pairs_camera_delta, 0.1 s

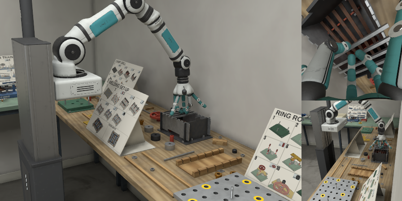R 176 55 1760, 7 98 19, -55 -12 82, 16, tips 0 -16 147, 109 -35 132, 10 12 147, -10 12 147, -110 -36 132. Base. Camera 654, 1 -96 -27

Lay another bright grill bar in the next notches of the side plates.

position x=+0 y=-5 z=-2 grip=+1 thumb thumb_x=+0 thumb_y=+0 thumb_z=+0 index index_x=+4 index_y=-1 index_z=-4 middle middle_x=+0 middle_y=+0 middle_z=+0 ring ring_x=+0 ring_y=+0 ring_z=+0 little little_x=-3 little_y=-1 little_z=-3 | base forward=+0 left=+0 turn_left=+0.0
